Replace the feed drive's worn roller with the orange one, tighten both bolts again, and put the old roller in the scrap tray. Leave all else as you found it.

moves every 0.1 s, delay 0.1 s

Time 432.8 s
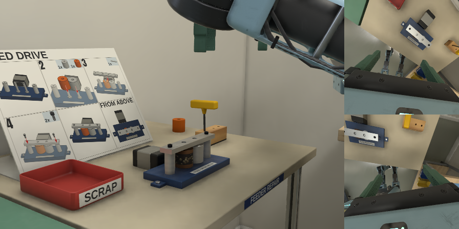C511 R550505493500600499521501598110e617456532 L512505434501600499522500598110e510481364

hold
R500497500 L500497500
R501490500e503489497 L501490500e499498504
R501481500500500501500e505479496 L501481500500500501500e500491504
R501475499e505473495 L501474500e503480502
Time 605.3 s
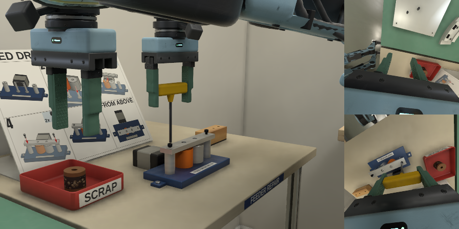C511 R496532443500600500436500423079e555480493 L466530374500600500419500558050e497484304

R500501500500444500500
R500500501500444500500
R500500500500448500500e499504500
R500501500500467500500
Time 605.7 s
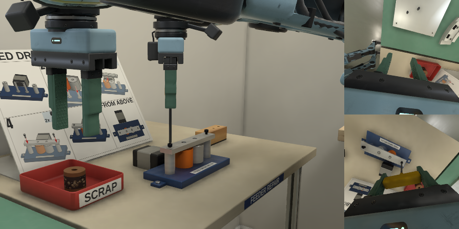C511 R496532443500600500513500401079e555482493 L466530374500600500419500558050e497484304

R500502500500488500500
R500504500
R500504500500500500500
R500504500
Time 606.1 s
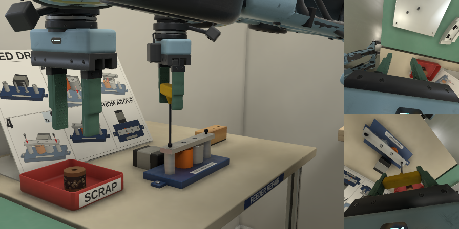C511 R495533443500600500532500405079e555482493 L466530374500600500419500558050e497484304

hold
hold
R500501500500523500500
R500501500500546500500e500495499
R500501500500555500500
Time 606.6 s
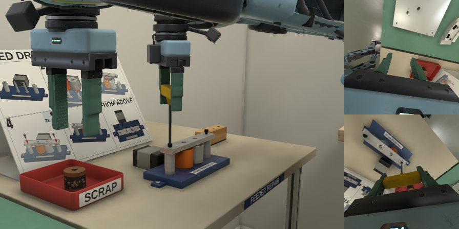C511 R495534443500600500520500402079e555483493 L466530374500600500419500558050e497484304

R501501500500555500500
R501501500500556500500e500497500
R500501500500556499500
R500501500500556499500e500496498
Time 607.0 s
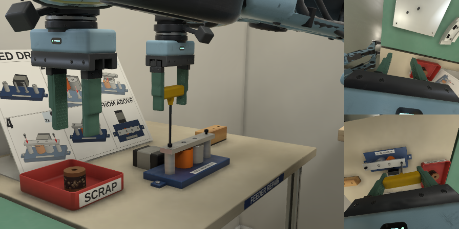C511 R496534443499600500442500419079e555481494 L466530374500600500419500558050e497484304

R500501500500555500500
R500501499500555500500e501495499
R500501499500556500500
R500501499500556500500e500495498
